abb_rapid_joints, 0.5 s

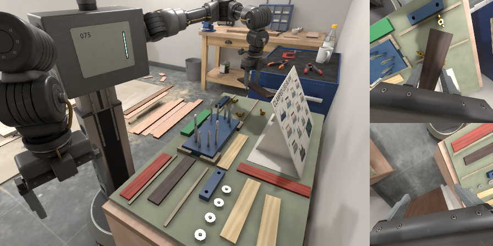R joints 120 35 -126 97 -70 22 149, 548 -313 249, 0 0 -100, 0 100 0, 110. L joints 122 74 -126 101 -84 7 92, 417 562 192, 1 1 -100, 39 92 1, 44. Torso joints 779. Base. Camera 918 -343 600, -62 57 -54, 69 73 -2
T_ROB_R: MoveAbsJ [120.2,34.6,-125.7,97.5,-69.6,22.1,149.1], vmax, fine, tool0;
T_ROB_R: g_MoveTo 110.0;
T_ROB_L: MoveAbsJ [122.2,74.0,-125.6,101.3,-83.9,6.6,92.2], vmax, fine, tool0;
T_ROB_L: g_MoveTo 44.1;
Set_torso [778.8];
Set_base [0.0,0.0,0.0];

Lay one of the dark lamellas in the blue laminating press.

T_ROB_L: MoveAbsJ [122.4,60.0,-123.6,122.4,-77.7,10.6,92.4], vmax, fine, tool0;
T_ROB_L: g_MoveTo 34.3;
Set_base [0.1,0.0,0.0];
